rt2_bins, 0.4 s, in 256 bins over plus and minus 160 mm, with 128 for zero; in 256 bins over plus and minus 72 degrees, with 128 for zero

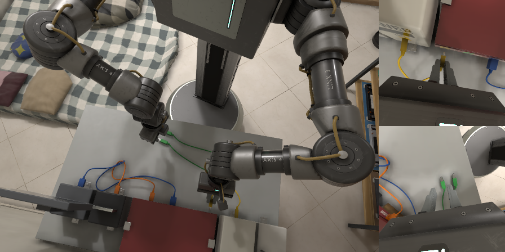R 447 -20 83, 0 0 -100, -100 -2 0, 28. L 564 252 59, 40 11 -91, 27 -96 0, 10. Base. Camera 632 200 885, -31 -16 -94, -45 89 0

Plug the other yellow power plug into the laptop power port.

0 128 128 128 128 128 128 191 132 130 129 128 128 129 254 128 128 128
